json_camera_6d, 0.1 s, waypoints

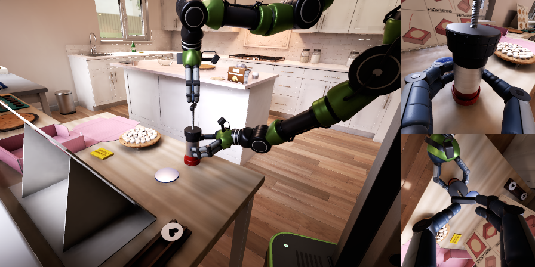R -25 -114 661, 2 98 17, 6 17 -98, 25, tips 0 -22 145, 12 21 147, -12 20 146. L -24 48 739, -96 27 -11, -22 -42 88, 42, tips 0 30 145, 12 -29 146, -12 -30 146. Base. Camera 417, 3 -91 -42
{"right": {"position": [-0.025, -0.114, 0.661], "rotation": [0.998, -0.031, 0.056, 0.061, 0.171, -0.983], "gripper": 0.025, "thumb": [0.000, -0.022, 0.145], "index": [0.012, 0.021, 0.147], "middle": [-0.012, 0.020, 0.146]}, "left": {"position": [-0.024, 0.048, 0.739], "rotation": [-0.189, -0.865, -0.465, -0.218, -0.424, 0.879], "gripper": 0.042, "thumb": [0.000, 0.030, 0.145], "index": [0.012, -0.029, 0.146], "middle": [-0.012, -0.030, 0.146]}, "base": [0.000, 0.000, 0.000]}

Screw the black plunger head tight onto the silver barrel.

{"right": {"position": [-0.024, -0.108, 0.664], "rotation": [0.500, -0.346, 0.794, 0.844, -0.012, -0.537], "gripper": 0.024, "thumb": [0.000, -0.022, 0.146], "index": [0.012, 0.021, 0.147], "middle": [-0.012, 0.020, 0.146]}, "left": {"position": [-0.024, 0.047, 0.739], "rotation": [-0.190, -0.869, -0.457, -0.210, -0.418, 0.884], "gripper": 0.028, "thumb": [0.000, 0.008, 0.138], "index": [0.012, -0.011, 0.140], "middle": [-0.012, -0.012, 0.141]}, "base": [0.000, 0.000, 0.000]}
